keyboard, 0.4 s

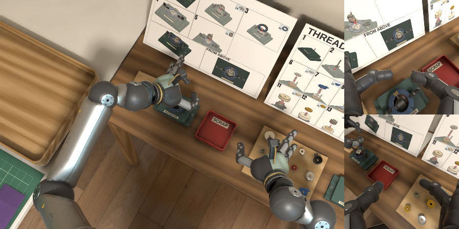R 218 1108 292, -13 65 75, 98 -1 17, 63, tips 0 -42 145, 23 101 131, 0 39 147, -23 101 131. L 49 1159 478, 66 65 37, 43 7 -90, 27, tips 0 23 129, 23 -96 135, 0 -22 131, -23 -95 135. Camera 1271, -1 95 32, 100 1 0

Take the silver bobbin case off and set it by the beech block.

R> x1 L> a29 f9 s9 k3 e7 x1
